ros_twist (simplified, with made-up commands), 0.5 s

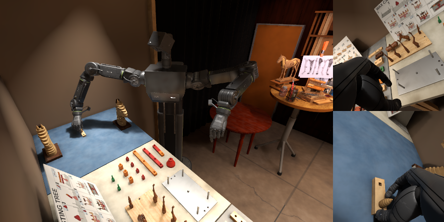R 265 -614 27, 0 0 -100, 95 31 0, 15, tips 13 20 105, 13 58 105, 5 37 62, -8 34 56, -18 33 50. L 501 299 264, 0 0 -100, -92 38 0, 15, tips 13 -20 104, 12 -59 105, 5 -36 62, -8 -34 55, -18 -33 50. Base. Camera 1168 195 789, -85 -15 -51, -17 99 -2

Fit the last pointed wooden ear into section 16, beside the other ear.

right_twist: {linear: {x: -0.001, y: 0.001, z: 0.004}, angular: {x: 0.00, y: 0.00, z: 0.00}}
right_gripper: {position: 0.005}
right_thumb: {thumb_x: 0.000, thumb_y: 0.013, thumb_z: 0.000}
right_index: {index_x: 0.000, index_y: -0.013, index_z: 0.000}
right_middle: {middle_x: 0.001, middle_y: 0.000, middle_z: 0.000}
right_ring: {ring_x: 0.000, ring_y: 0.000, ring_z: 0.000}
right_little: {little_x: 0.001, little_y: 0.000, little_z: -0.001}
left_twist: {linear: {x: 0.000, y: 0.000, z: 0.000}, angular: {x: 0.00, y: 0.00, z: 0.00}}
left_gripper: {position: 0.015}
left_thumb: {thumb_x: 0.000, thumb_y: 0.000, thumb_z: 0.000}
left_index: {index_x: 0.000, index_y: 0.000, index_z: 0.000}
left_middle: {middle_x: 0.000, middle_y: 0.000, middle_z: 0.000}
left_ring: {ring_x: 0.000, ring_y: 0.000, ring_z: 0.000}
left_little: {little_x: 0.000, little_y: 0.000, little_z: 0.000}
cmd_vel: {linear: {x: 0.000, y: 0.000}, angular: {z: 0.000}}
